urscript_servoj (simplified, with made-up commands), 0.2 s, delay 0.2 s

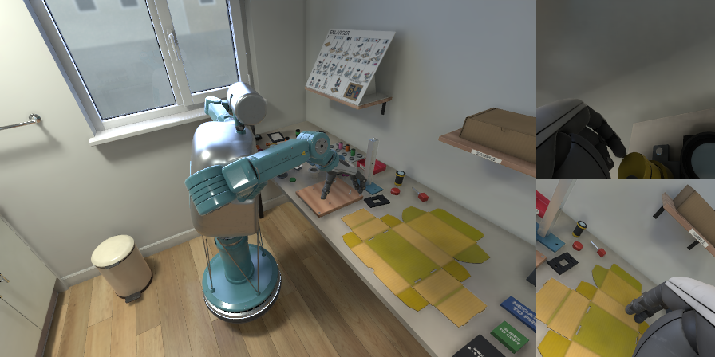R joints 58 132 -19 132 118 -56 23, 382 -385 1042, 0 0 -100, 100 0 0, 96, tips 15 -12 123, 21 106 124, 4 106 125. L joints 80 110 -80 108 69 -102 139, 249 650 818, 0 0 -100, 76 -65 0, 13, tips 17 -26 106, 17 -66 108, 6 -43 74. Torso joints 156. Base. Camera 49 -941 1541, 15 81 -57, 97 -25 -9
right: servoj([1.0203, 2.3019, -0.3368, 2.2962, 2.0655, -0.9796, 0.4072])
right: rq_move(0)
right: set_thumb([0.015, -0.012, 0.123])
right: set_index([0.021, 0.106, 0.124])
right: set_middle([0.004, 0.106, 0.125])
left: servoj([1.3951, 1.9195, -1.3953, 1.8863, 1.2116, -1.7739, 2.4256])
left: rq_move(219)
left: set_thumb([0.017, -0.026, 0.106])
left: set_index([0.017, -0.066, 0.108])
left: set_middle([0.006, -0.043, 0.074])
set_torso([0.156])
set_base([0.000, 0.000, 0.0000])

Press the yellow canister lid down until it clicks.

right: servoj([1.0168, 2.3027, -0.3318, 2.2970, 2.0656, -0.9793, 0.4104])
left: servoj([1.3837, 1.9117, -1.4222, 1.8803, 1.2060, -1.7407, 2.4405])
left: rq_move(221)
left: set_thumb([0.017, -0.027, 0.106])
left: set_index([0.017, -0.067, 0.108])
left: set_middle([0.006, -0.043, 0.075])
set_base([0.000, 0.000, -0.0004])
